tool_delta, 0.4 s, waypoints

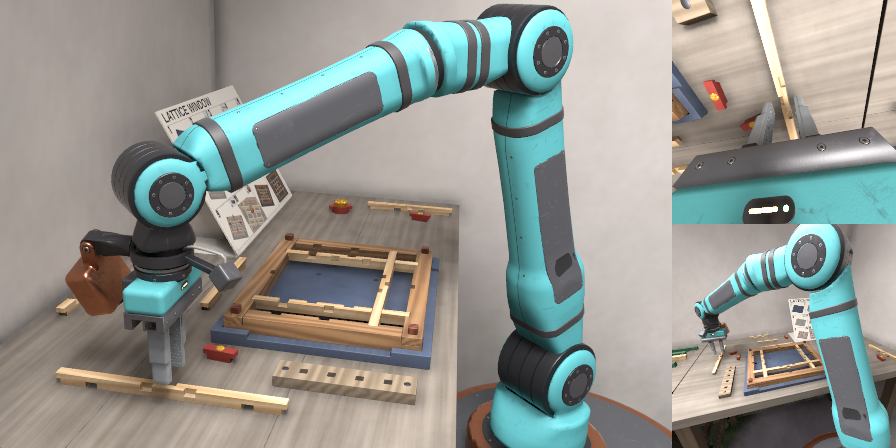R -185 419 689, 0 100 1, -18 1 -98, 28. Camera 1264, 1 32 95, 100 -4 0

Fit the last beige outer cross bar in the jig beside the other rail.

R499499530500500500500
